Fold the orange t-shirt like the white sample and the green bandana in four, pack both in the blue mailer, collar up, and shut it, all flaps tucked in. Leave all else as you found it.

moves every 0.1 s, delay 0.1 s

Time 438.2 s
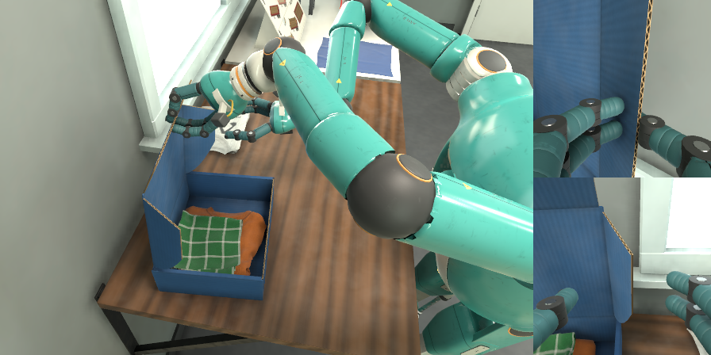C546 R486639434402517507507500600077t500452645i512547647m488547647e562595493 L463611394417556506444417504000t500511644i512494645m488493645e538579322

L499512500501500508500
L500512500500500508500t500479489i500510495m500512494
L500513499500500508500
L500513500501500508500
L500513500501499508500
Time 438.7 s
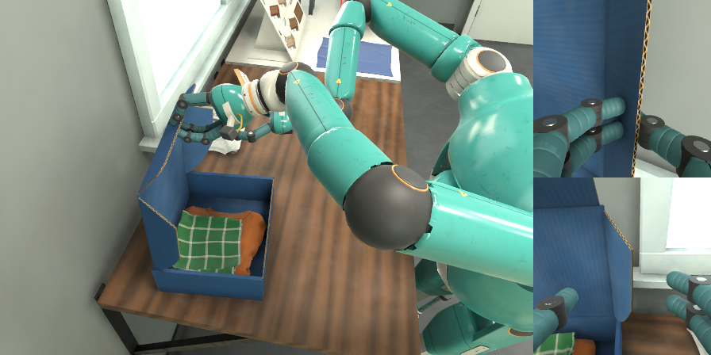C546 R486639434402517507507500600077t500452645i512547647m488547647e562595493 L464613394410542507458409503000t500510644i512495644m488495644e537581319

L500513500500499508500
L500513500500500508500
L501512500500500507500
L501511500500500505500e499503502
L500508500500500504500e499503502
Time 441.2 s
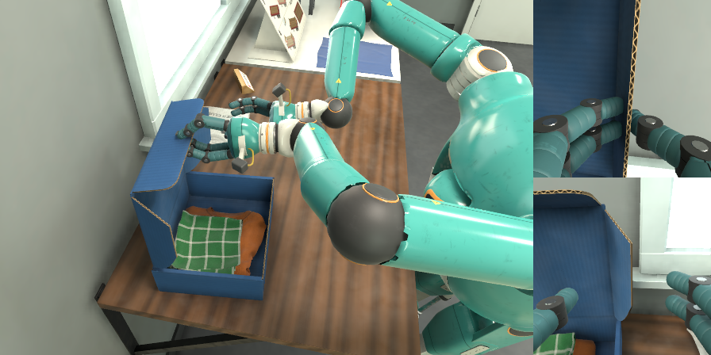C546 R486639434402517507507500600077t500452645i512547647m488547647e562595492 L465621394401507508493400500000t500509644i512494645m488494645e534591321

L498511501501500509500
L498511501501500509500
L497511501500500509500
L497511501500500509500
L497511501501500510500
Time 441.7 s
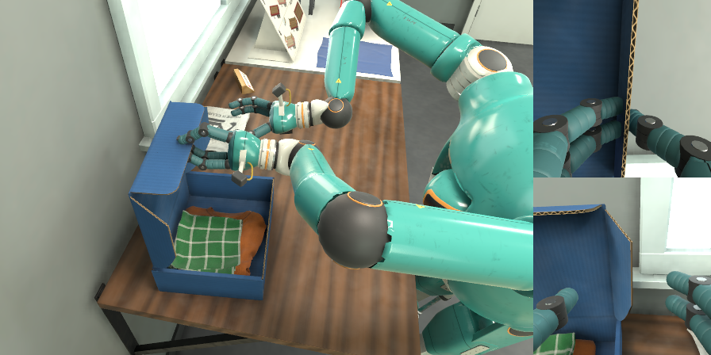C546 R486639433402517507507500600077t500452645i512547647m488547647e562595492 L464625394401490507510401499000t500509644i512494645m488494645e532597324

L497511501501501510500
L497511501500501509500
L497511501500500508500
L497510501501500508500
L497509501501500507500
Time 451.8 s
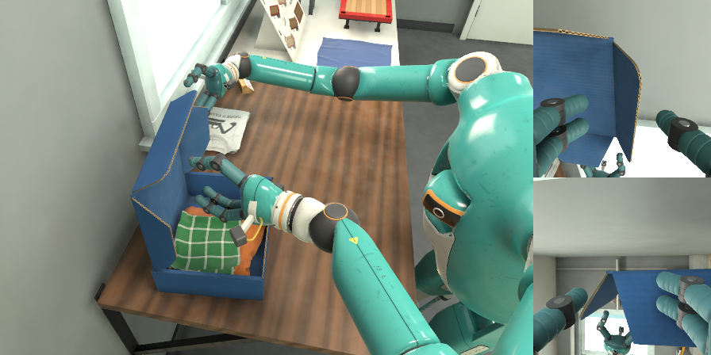C546 R460630444453486413493599488060t500461645i512538647m488538647e561647486 L478617361414510550491401505059t500539645i512462647m488463646e556602265

L496507479503512504500
L496509479502513504500
L496509479502513503500
L496509480503513503500
L493510480503512503500
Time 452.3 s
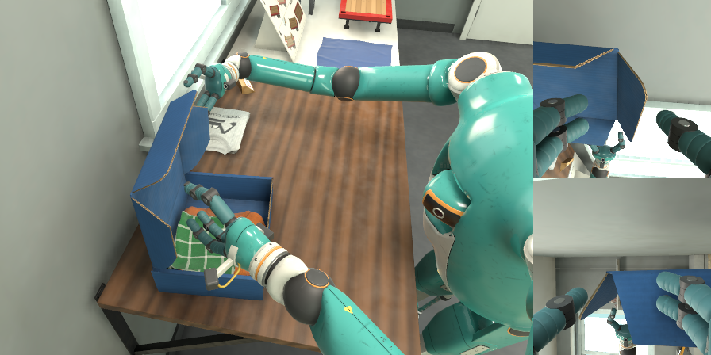C546 R460630444453486413493599488060t500461645i512538647m488538647e561647486 L476621350428503569497400502059t500539645i512462647m488463646e567611256

L489512478504511503500
L484511478505511503500
L480512479505512504500
L478510485504512504500
L478510491504512503500
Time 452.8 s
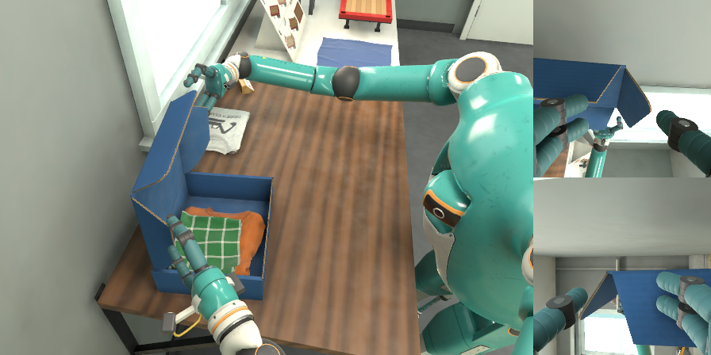C546 R460630444453486413493599488060t500461645i512538647m488538647e561647486 L469627339445494583503400495059t500539645i512462647m488463646e568640258

L478506499504511503500
L479506506503510502500
L479504513502509501500
L478503516502507500500
L482502515501505500500
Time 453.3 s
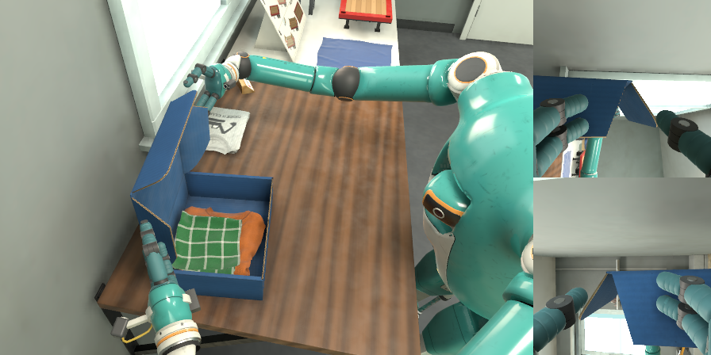C546 R460630444453486413493599488060t500461645i512538647m488538647e561647486 L456630342463487592505401487059t500539645i512462647m488463646e551646278

L488501511500504501500
R501500499 L495500507
R501500498 L499500504500500500500
R501500497 L502500504
R502500495 L503500505
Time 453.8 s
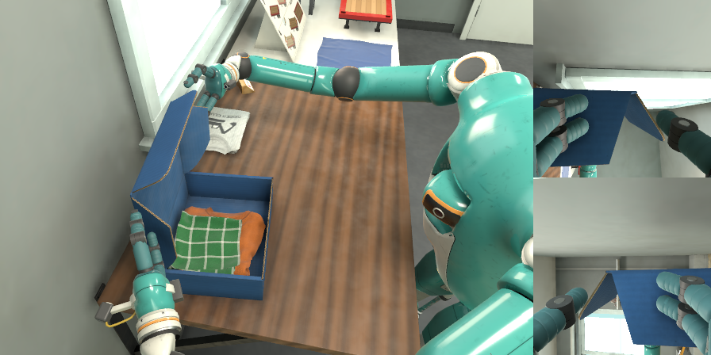C546 R460630443453486413493599488060t500461645i512538647m488538647e561648486 L454631346466486593505401487059t500539645i512462647m488463646e547645284

R503500494 L503500504
R502500495 L503500503
R501500497 L502500503
R502500497 L502500503
R503500495 L502500505500499500500
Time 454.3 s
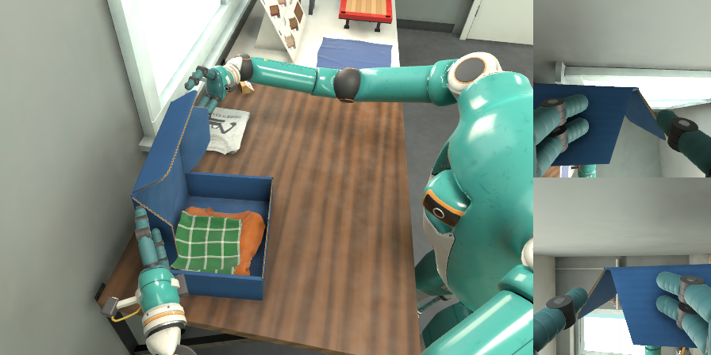C546 R461630441453486413493599488060t500461645i512538647m488538647e562649486 L455631348466486593505401487059t500539645i512462647m488463646e548646283

R503500493500501500500 L503500506
R503500492500502500500 L504499506500498500500
R503500492500502500500 L504500506
R503500492500502500500 L503500507501498500500
R501500493500502500500 L502500507
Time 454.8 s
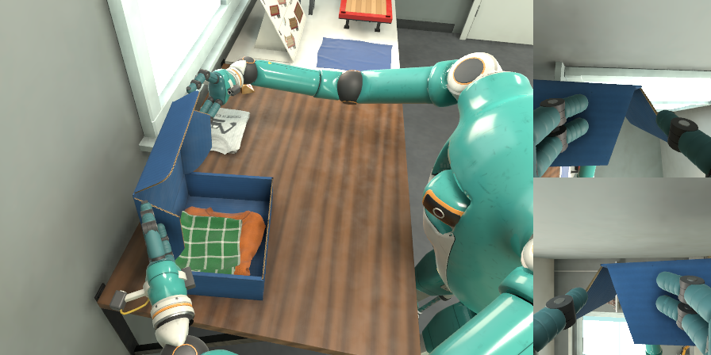C546 R463631437451486414493599488060t500461645i512538647m488538647e565652487 L456631351464486592505401487059t500539645i512462647m488462646e550648281

R500500493 L502500507500498500500m500499501
R500500493499501500500 L502500507
R501500493499502500500 L501500506500499500500
R500500493 L501500506
R500500495500501500500 L501500506500499500500
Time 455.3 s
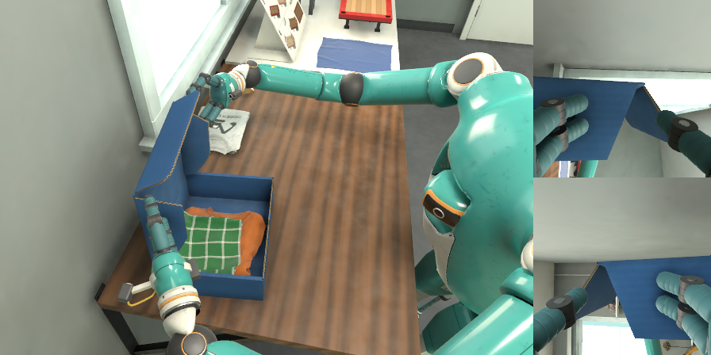C546 R463631434448486416492599488060t500461645i512538647m488538647e566654488 L457631354461486591506401487060t500539645i512462647m488462647e551649281

R499500496 L500500504
L500500502
Lm500499500
R500500499 L500500501
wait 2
R502500499 L501500500m500499499
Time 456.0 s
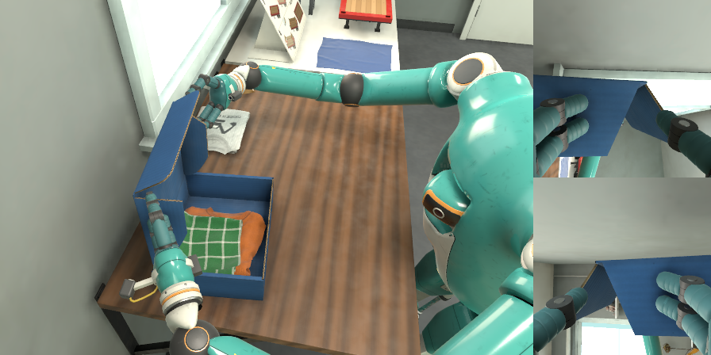C546 R463631433447486416492599489060t500461645i512538647m488538647e566654488 L457631355460486591506401488059t500539645i512462647m488462647e551649281

R504501500 L504501500501500500500
R507502501 L507502499
R510504501499499500500m500501500 L509503498
R511504500 L510504498501501500500m500499501
R510505500499498500500 L510505499501502500500e506502494
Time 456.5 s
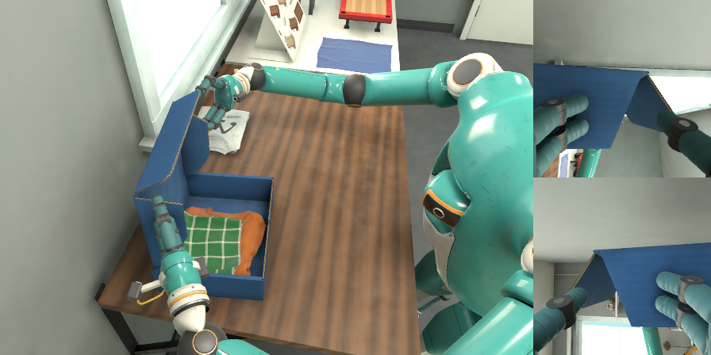C546 R466632433448486416493599488060t500461645i512538647m488537647e569655489 L461632355461486591506401487059t500539645i512462647m488462646e553651279

R509504500499498501500 L510505499501502500500m500499501
R509505500499497501500 L509504498501502500500
R508504500 L507504499501502500500
R505502500 L505503500500502501500
R502502500500499500500 L503502500
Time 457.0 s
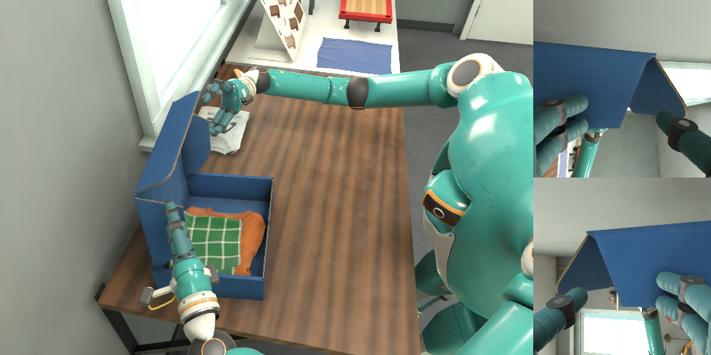C546 R471634433451485414492599487060t500461645i512538647m488538647e572658490 L465634354464484592505401485060t500539645i512462647m488462647e556652276

hold
R500500499
hold
Rm500501500
hold
R500500500
R499500502 L499499499499499500500
R498500503 L498499498497498500500
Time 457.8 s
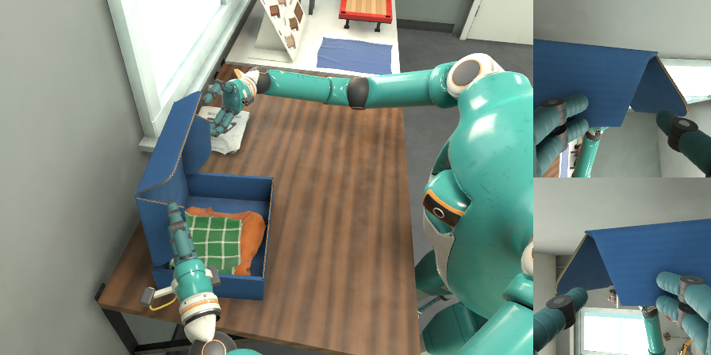C546 R472634433452485414492599487060t500461645i512538647m488538646e572658490 L466634354465485592506401486060t500539645i512462647m488462647e556653276

R498499505 L498498497496497500500
R497500507500499500500 L497498496494495500500
R496500509 L496497494492494500500
R495499509499499500500 L496497494491493500500
R494498509499499500500 L496497496490493501500
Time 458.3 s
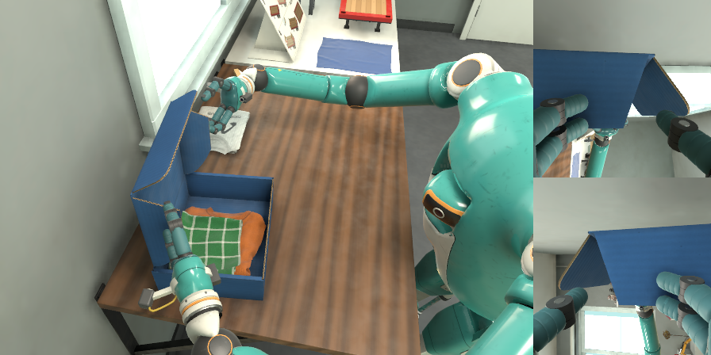C546 R470634436453485413492599487060t500461645i512538647m488538646e571657490 L464634352458493591506400496060t500539645i512462647m488462647e557648272

R494499509500499500500 L496497497488493502500
R495499510 L496497497488494503500
R495499510 L496498497488494504500
R494500510 L497498498488494504500
R494499508m500499500 L497497499487495504500m500501500
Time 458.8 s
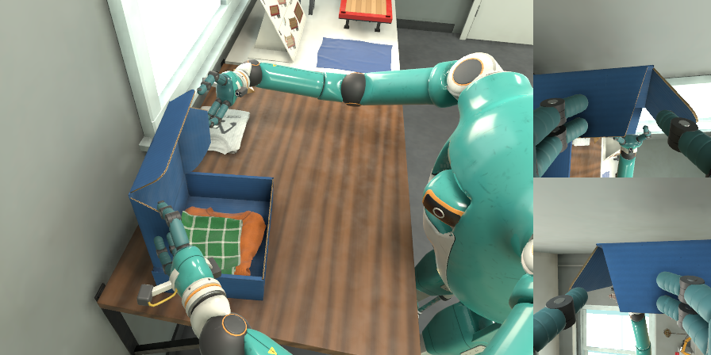C546 R467634442454484413493599486060t500461645i512538647m488539646e568654489 L462633350447510584510402517060t500539645i512462647m488462647e557635266

R495499507 L498498499487495504500
R496500505 L499499499488495504500
R497499503 L500499500488496503500
R497499501 L500499501487497503500t500499500i500501500
R497499501 L500499502486498503500
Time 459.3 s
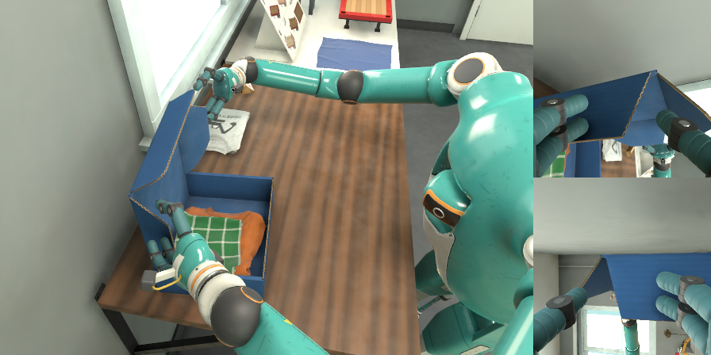C546 R465633445454484413492599486060t500461645i512538647m488538646e566652488 L461632349439524575514410540060t500539645i512462647m488462647e557619263

R497499500 L501501503486498503500t500498500i500502500m500502500
L501501503486499503500t500494499i500505499m500505499
R498499499 L501501503486499503500t500498500i500502500m500502500
R498498499 L501502503486499503500t500500501i500500501
R498497499 L501502503486499503500i500499500
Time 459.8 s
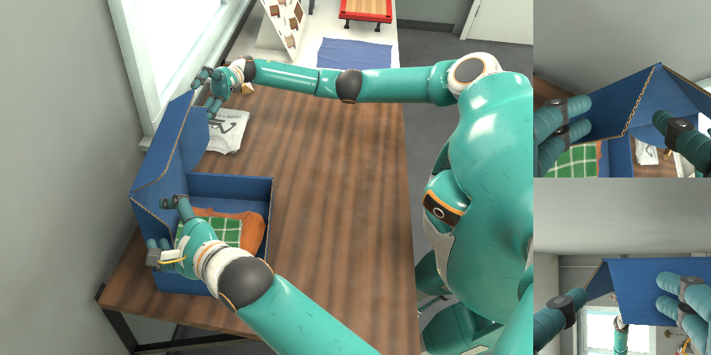C546 R464633445454484413493599486060t500461645i512538647m488538646e564651487 L461633350434538565518424562052t500535645i512466646m488465646e556602266

R498499499 L500503503486499503500t500501500
R498499499 L500502504486498503500t500499500i500501500m500501500
L501503504486498503500e496491507
R499498500 L501502503486499503500t500497500i500502500m500502500
R499498500 L500501501486500502500t500492499i500506499m500506499
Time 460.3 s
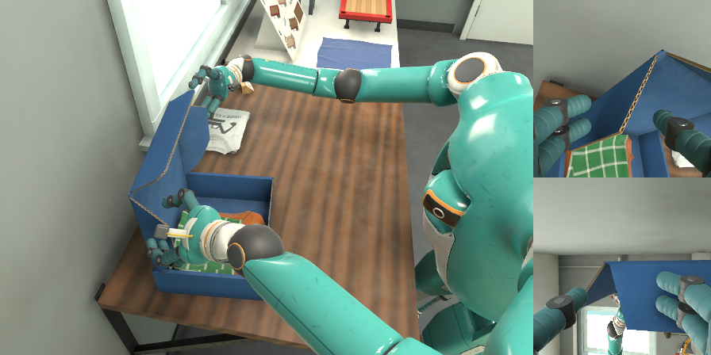C546 R463632444454484413493599486060t500461645i512538647m488538646e563650487 L461634352430549552520443580054t500536646i512465647m488465647e554596270

R499498500 L500501501486501501500t500496499i500503499m500503499
R499499500 L500502501486501500500t500488497i500510498m500510498
R499499500 L501502501486502500500t500499500i500501500m500501500
R499499500 L501502501487502500500t500494499i500504500m500505500
R499499500 L500502500487502500500t500501501i500499501m500499501
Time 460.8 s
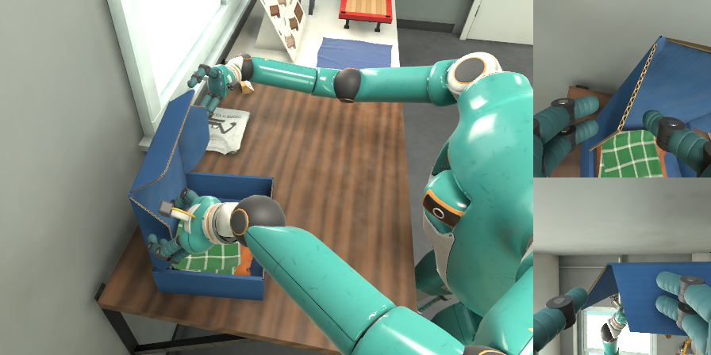C546 R462631444454484413493599486060t500461645i512538647m488538646e563649486 L461636352430561538523468592037t500526644i512472646m488472646e551591275

R499499500 L500502500486502500500t500496500i500503500m500503500
R499499500 L501502500486502500500t500501501i500500501m500501500
L501502500487502500500t500494499i500505499m500506499
R500499500 L501501500489501500500t500500501i500500501m500500501
L500501500492501500500t500495499i500504499m500504499e497491510
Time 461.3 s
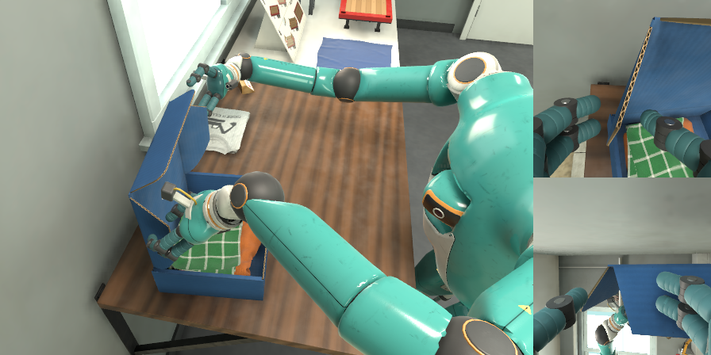C546 R462630444454484413492599486060t500461645i512538647m488538646e562649486 L461637352431568526526490596033t500524645i512474646m488474646e548588280

L500501500494501500500t500504501i500500501m500499501
L500500500496501500500
L500502500497500499500
L500500500
L500500500500500500500
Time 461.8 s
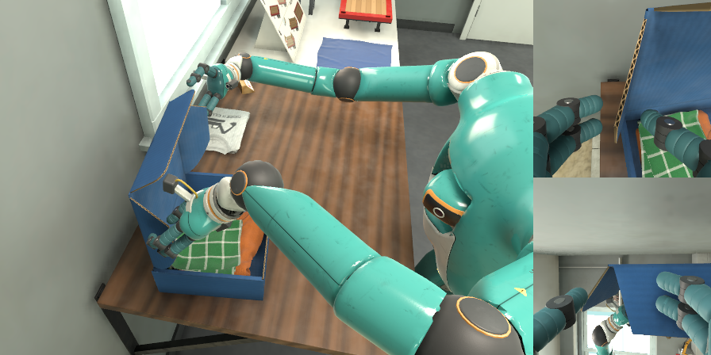C546 R462630444454484413493599486060t500461645i512538647m488538646e562648486 L461637351432571519527500596034t500526645i512475647m488475647e547586283

hold
hold
Lt500498500i500502500m500502500
Lt500491498i500508498m500508498
Lt500497499i500503499m500503499
Lt500490497i500509498m500509498
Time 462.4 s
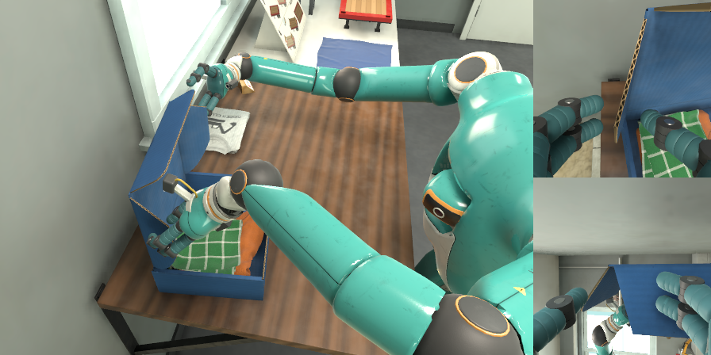C546 R462630444454484413493599486060t500461645i512538647m488538646e562648486 L461637351432571519527500596030t500524645i512477647m488477646e547586283

L500500499t500500501i500500501m500500501
Lt500493499i500505499m500505499
L500500499t500503502i500499501m500499501
Lt500494498i500506498m500506498
L500500499t500500502i500501501m500501501
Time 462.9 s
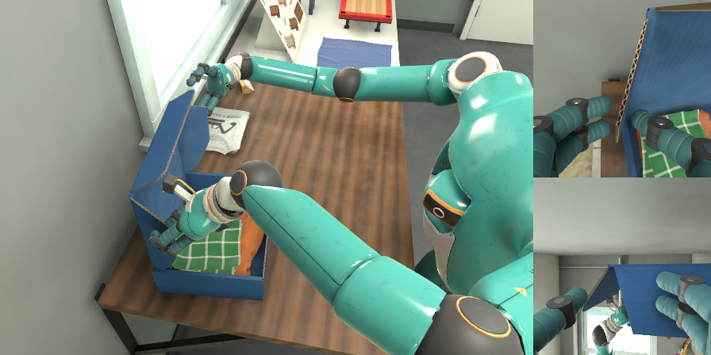C546 R462630444454484413493599486060t500461645i512538647m488538646e562648486 L461637351432571519527500596017t500517644i512483646m488483645e547586283

Lt500498501i500503501m500503501
Lt500499502i500502502
Lt500496501i500504501m500504501
Lt500496500i500505500m500505500
Lt500495500i500506500m500505500
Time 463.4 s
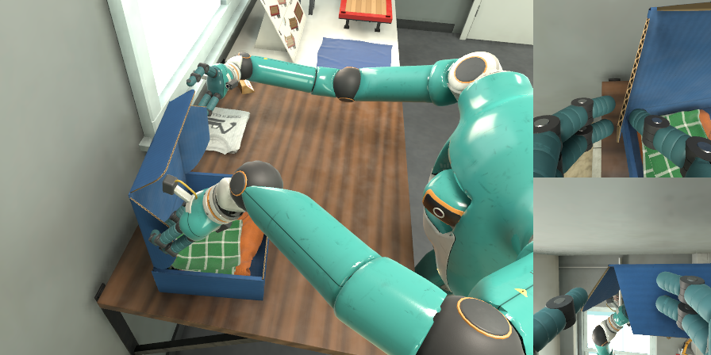C546 R462630444454484413493599486060t500461645i512538647m488538646e562648486 L462637351432571520527500596011t500514646i512486647m488486647e547586283

Lt500494500i500506500m500505500
Li500506500m500505500
Lt500497499i500503499m500503499
L500500500t500487492i500510494m500512494
Lt500476485i500518490m500520489
Lt500471481i500521488m500524487
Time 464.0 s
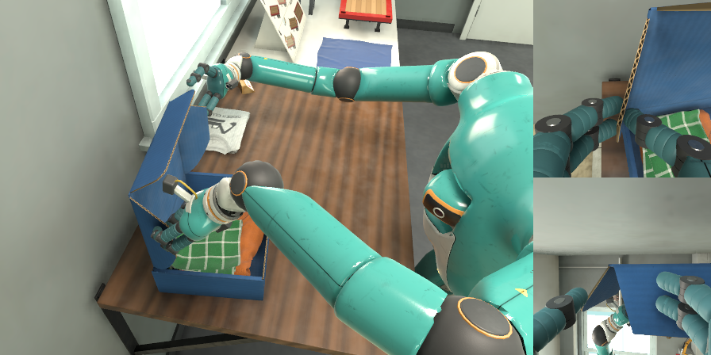C546 R462630444454484413493599486060t500461645i512538647m488538646e562648486 L462637351432571519527500596000t500509646i512494646m488491647e547586283

Lt500473482
hold
hold
R499500499
R499500498
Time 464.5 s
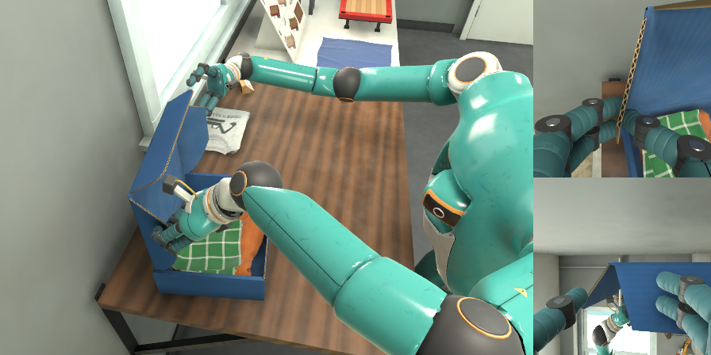C546 R462630444454484413493599486060t500461645i512538647m488538646e562648486 L462637351432571519527500596000t500507644i512495646m488492646e547586283

R500500497
R502500496
R502500496 L501499501
R503500496500501500500 L502499503500498500500
R504500493500502500500 L504500508500496500500
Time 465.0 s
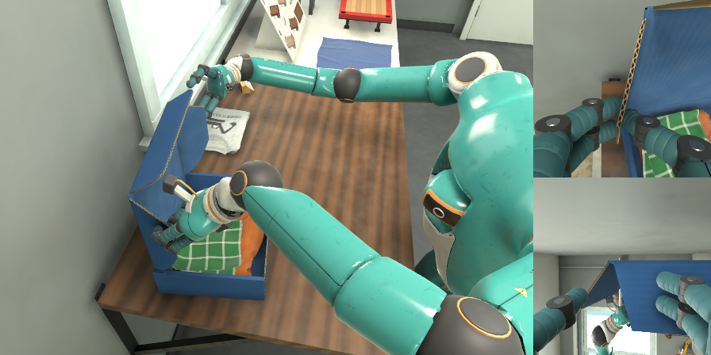C546 R462630442453484413493599486060t500461645i512538647m488538646e563650486 L462637351432571519526500596000t500507644i512495646m488492646e547585283

R505500490500503500500 L506501511500495501500
R505500488500503500500 L506500513500495501500
R505501488500503500500 L506501514500495501500
R505501488500502500500m500501500 L506501514500495501500
R505501489500502500500 L505502512501495502500
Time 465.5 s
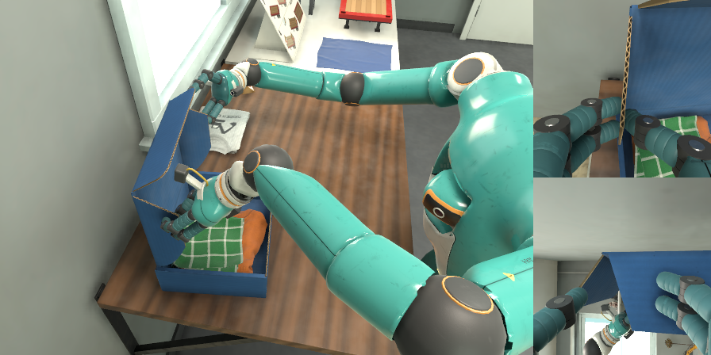C546 R464630437449485415492599487060t500461645i512538647m488537646e567653488 L464638357430570513518500598000t500507644i512494646m488493645e545585287

R505501492 L505503509501497503500i500523488
R505502496 L507504504500499504500
R506503498500499500500m500502501 L508505501500500505500
R508504499500498500500 L509506500500501505500
R509504499499497500500 L510508500500501506500
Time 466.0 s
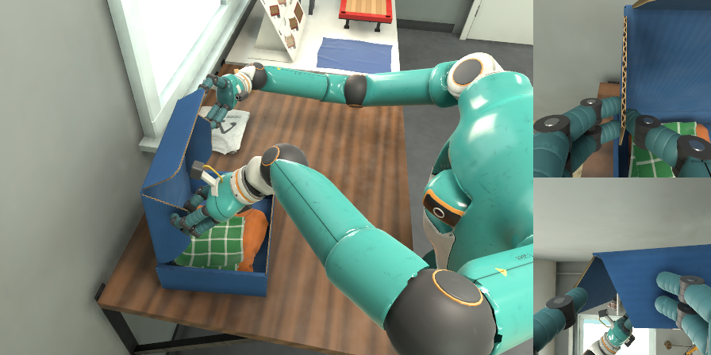C546 R468631434449485415492599487060t500461645i512538647m488537646e570656490 L468639359424564510513501599000t500507644i512493646m488494645e544585289

R508504499 L511508500501501506500
R508505499500498500500 L511509500501501506500
R509505499500498500500 L511509500500500507500
R509506499 L511510499500500507500
R509506499500499501500 L510511500500501507500
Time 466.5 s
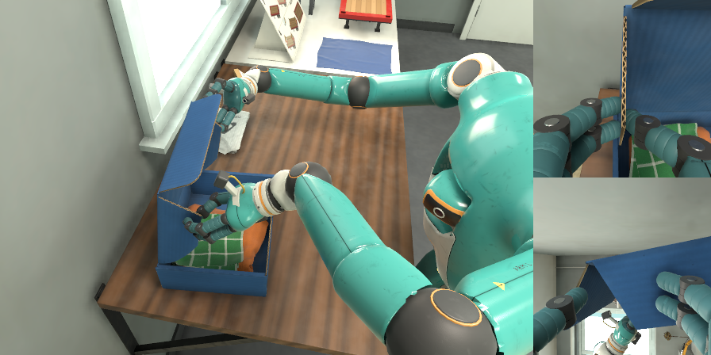C546 R473634434452485414493599486060t500461645i512538647m488538647e573658491 L473642359416554510513501599000t500507644i512493646m488494645e544589286

R508505500500499501500m500502500 L510511499500501506500
R507505499500499500500 L509510500500501505500e499505498
R505504499 L506508500500501504500
R503503500 L504507500500501502500
L502505500500500501500
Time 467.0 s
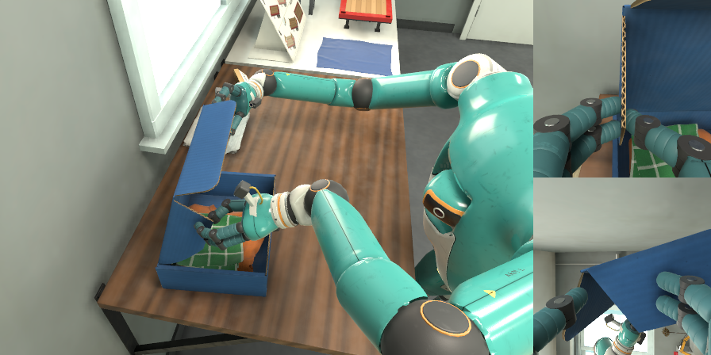C546 R477637434453485413493599487060t500461645i512538647m488538647e576661492 L477645359411544511513502599000t500507644i512493646m488494645e544592285

hold
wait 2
L501504501
R500501500499499500500 L501504501500499500500
R502502501 L503505502501498501500t500473483i500524487m500520489
R503502501 L504506504501497502500
